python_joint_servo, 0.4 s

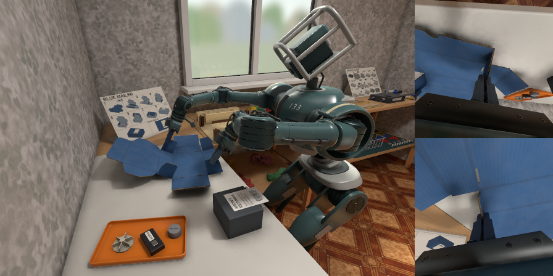R joints 90 41 -86 87 71 -74 45, 615 -215 77, 46 2 -89, -4 100 0, 2. L joints 101 14 -101 119 61 -91 109, 423 6 66, 59 6 -81, -5 100 4, 3. Torso joints 248. Base. Camera 536 751 495, -12 -91 -40, -99 14 -3
right.servo_j([1.567, 0.720, -1.506, 1.515, 1.233, -1.289, 0.791])
right.gripper.move(0.002)
left.servo_j([1.759, 0.240, -1.764, 2.079, 1.067, -1.589, 1.907])
left.gripper.move(0.003)
torso.move(0.248)
base.move(0.000, 0.000, 0.000)

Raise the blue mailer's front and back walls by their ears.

right.servo_j([1.528, 0.829, -1.506, 1.731, 1.076, -1.189, 0.913])
right.gripper.move(0.000)
left.servo_j([1.697, 0.284, -1.673, 1.830, 1.314, -1.501, 1.630])
left.gripper.move(0.000)
